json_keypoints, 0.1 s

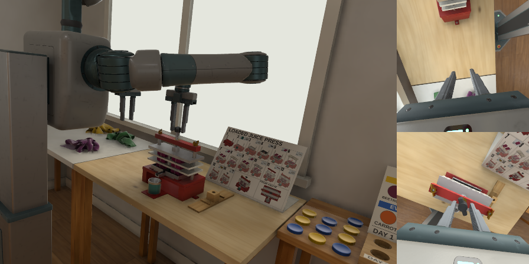R 464 -142 275, -1 0 -100, 26 -97 0, 42. L 465 220 251, 0 0 -100, -100 1 0, 44. Base. Camera -417 -927 542, 78 59 -22, 62 -77 11
{"right": {"points": [464.3, -142.3, 395.4, 455.5, -112.6, 275.5, 471.6, -172.1, 275.4]}, "left": {"points": [464.9, 220.3, 371.3, 433.0, 220.2, 251.3, 496.8, 219.7, 251.3]}, "base": [0.0, 0.0, 0.000]}

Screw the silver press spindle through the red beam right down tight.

{"right": {"points": [464.4, -142.3, 395.5, 455.2, -112.7, 275.6, 471.8, -172.0, 275.5]}, "left": {"points": [464.9, 220.2, 371.3, 433.0, 220.2, 251.3, 496.9, 219.7, 251.3]}}
